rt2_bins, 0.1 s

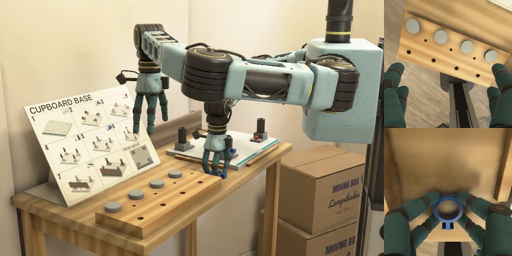R 382 -132 -16, 0 0 -100, -34 -94 0, 21, tips 19 -18 131, 19 19 132, -19 20 131, -19 -19 131. L 513 123 208, 0 0 -100, 0 -100 0, 112, tips 19 66 131, 19 -66 131, -19 -66 131, -19 66 131. Base. Camera 147 1212 512, 22 -94 -27, -97 -23 0

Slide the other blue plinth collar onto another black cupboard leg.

0 128 128 128 128 128 128 252 128 132 126 128 121 124 128 121 124 128 134 124 128 128 128 128 128 128 0 128 128 128 128 128 128 128 128 128 128 128 128 128 128 128
